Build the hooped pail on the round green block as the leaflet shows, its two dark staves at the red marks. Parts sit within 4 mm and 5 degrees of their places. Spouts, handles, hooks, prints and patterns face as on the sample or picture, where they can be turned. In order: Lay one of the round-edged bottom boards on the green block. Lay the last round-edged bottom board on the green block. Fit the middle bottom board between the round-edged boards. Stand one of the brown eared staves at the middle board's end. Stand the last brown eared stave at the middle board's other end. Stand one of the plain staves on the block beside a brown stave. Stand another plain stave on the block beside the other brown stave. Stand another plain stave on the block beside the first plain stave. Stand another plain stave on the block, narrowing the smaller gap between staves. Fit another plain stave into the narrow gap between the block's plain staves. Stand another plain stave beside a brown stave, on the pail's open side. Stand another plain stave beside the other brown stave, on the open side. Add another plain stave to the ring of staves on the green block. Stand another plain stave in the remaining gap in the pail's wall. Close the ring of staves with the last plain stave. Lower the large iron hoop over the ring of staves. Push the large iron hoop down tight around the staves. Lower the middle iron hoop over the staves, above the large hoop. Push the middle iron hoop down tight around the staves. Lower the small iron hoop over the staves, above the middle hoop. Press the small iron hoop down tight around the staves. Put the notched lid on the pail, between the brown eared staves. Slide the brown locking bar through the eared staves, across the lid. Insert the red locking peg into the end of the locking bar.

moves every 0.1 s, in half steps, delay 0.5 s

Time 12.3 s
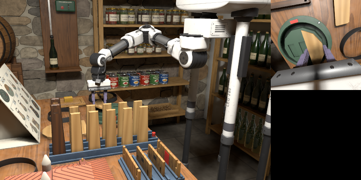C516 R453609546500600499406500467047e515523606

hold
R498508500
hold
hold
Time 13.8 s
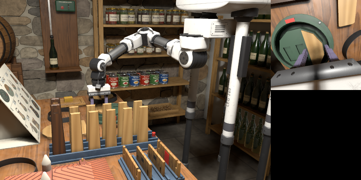C516 R453613545500600499406500466058e514524606

R415490414
R409496405
R407496405
R405494406500500502500
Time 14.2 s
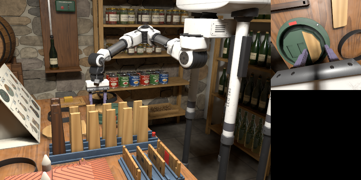C516 R450605541500600499406500466058e511521603

R407494403
R407496403
R407496407
R419498419
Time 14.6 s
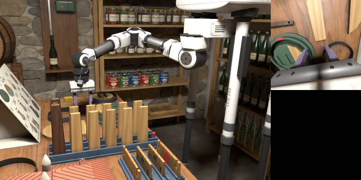C516 R432603523501600499406500466058e494525586

R433500434
R458510461
R479518482
R493516498
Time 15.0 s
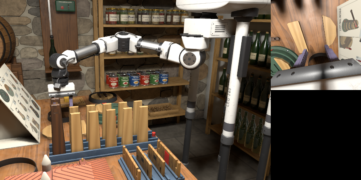C516 R413602504501600499406501466058e481530562

R498506500
hold
hold
hold
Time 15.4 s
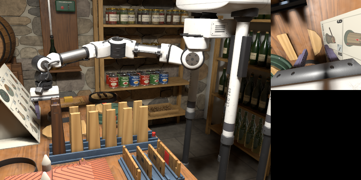C516 R404604494501600499406500466058e476535547

R500524502502502501500
R501548504
R501564504
R500560502
R502546501
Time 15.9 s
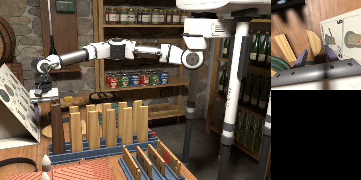C516 R404605494500600499406500466058e476535547

R504530501
R507518502
R507514502
R505508503
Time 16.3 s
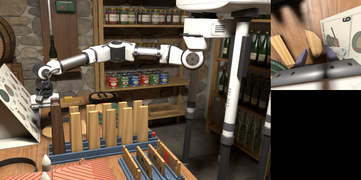C516 R403614495500600500406500467058e476540546

hold
R500500500
R500500498500500500460
R500500498500500500460
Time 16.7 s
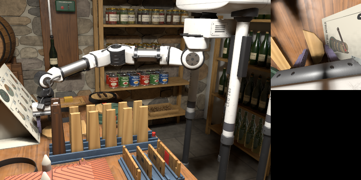C516 R405620495500600500406500467058e476543547

R500500500500500500460
R500500502500500500460
R500500502500500500490
R500500500500500500490
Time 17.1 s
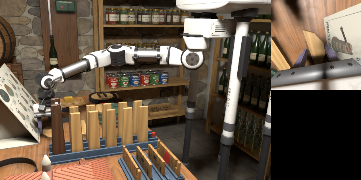C516 R405621495500600500406500467058e476543547

R500500500500500500490
hold
hold
hold
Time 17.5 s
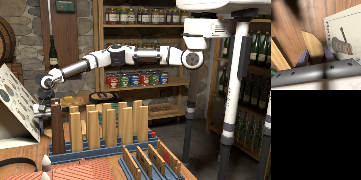C516 R405621495500600500406500467047e476543548

hold
R500478500500504500500
R500456502500510500500
R510430508500532500500
R525422519500556500500
R549430540500576500500
R570450559500586500500
R583468570500592500500
R587474571498594499500e552438596
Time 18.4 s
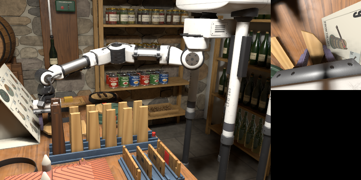C516 R406613496500600500403500476047e477538550

R590478573498596499500
R590478573500596498500
R592478572500594498500e570462586
R592478572500594498500e574490591
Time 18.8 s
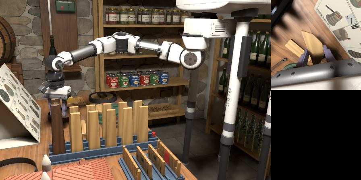C516 R418602506498600501405498532047e483526567

R590478575500594498500e577502590
R588478573500594498500e583506587
R588476573500594500500e591496579
R589478571500594500500e594508574
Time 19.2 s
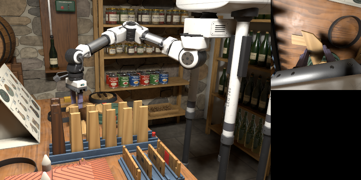C516 R436597521499600500445499584047e496514584

R587482569500594498500e598500565
R580494567498594499500e597496553
R570516559500594498500e584518548
R559540549500592500500e564530536
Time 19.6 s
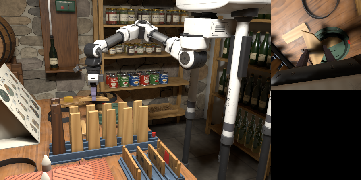C516 R454593536499600500508500600047e513514602

R539564532500580500500
R523574519500566500500
R510560506500540498500
R502538501500520500500
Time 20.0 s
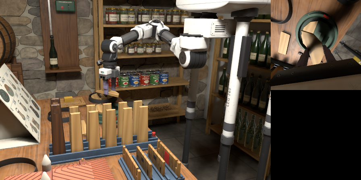C516 R471592549499600500567500574047e532515613

R500518500
hold
R500500500
hold
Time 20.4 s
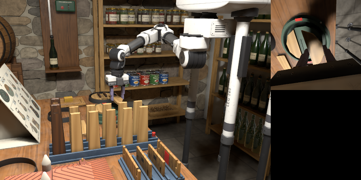C516 R477605554500600500593500536047e536521617

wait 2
R498514500500500498500
R499526502
R499528502
R500520502
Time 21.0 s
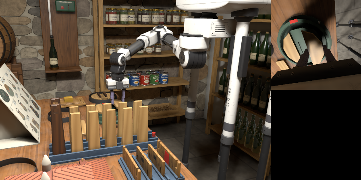C516 R476607554499600500594501533047e536522617

R500516500
R502514500
hold
hold
hold
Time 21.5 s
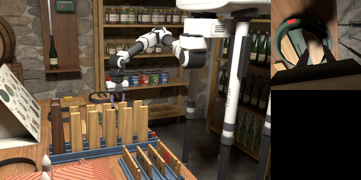C516 R476611554500600500594500533047e535524617

R499502502
R497500503500500500511
hold
hold
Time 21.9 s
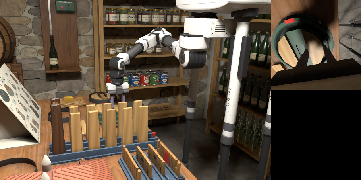C516 R476613554500600500594500534047e534525617

hold
R500496500
R500476500
R495456495500500500510
R477454475
R459464448
R435478419
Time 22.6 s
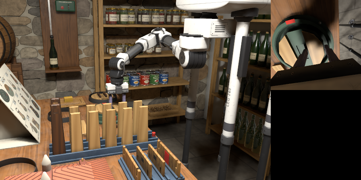C516 R476613555500600500594500533058e534525617

R421488402
R412492394
R412492392
R412492392
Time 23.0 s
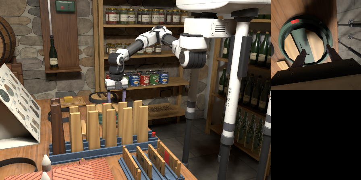C516 R473605551500600500594500533068e530521614

R415492395
R424494405e425518413
R436498423e443518425
R460508452e466518455
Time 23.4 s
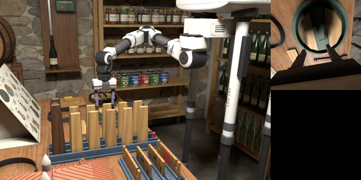C516 R457603532500600500594500533068e507523600

R480516478
R495516495
hold
hold
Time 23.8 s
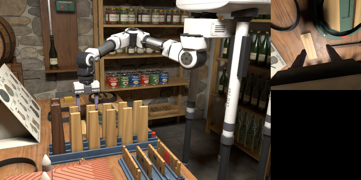C516 R441601511501600500594499533068e491526582

hold
hold
R503522503
R503546503
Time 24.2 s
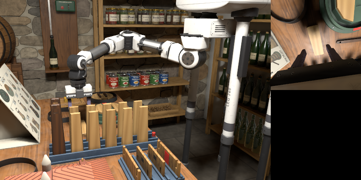C516 R437604506500600500594500533068e489528579

R503566503502500500500
R500568502
R500556502
R500538502
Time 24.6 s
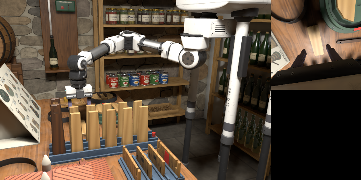C516 R437605507500600500594500533068e489528579

R500518500
hold
hold
R500500500500500500460
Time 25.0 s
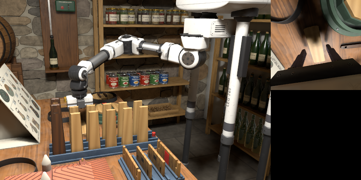C516 R437618507500600500594499533068e487535578

R500500500500500500460
R500500500500500500460
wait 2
R500500500500500500460
R500500500500500500490
R500500500500500500490
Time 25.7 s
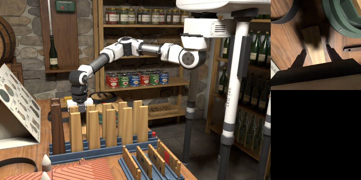C516 R437620507500600501594500533068e487536578

R500500500500500500490
hold
hold
hold
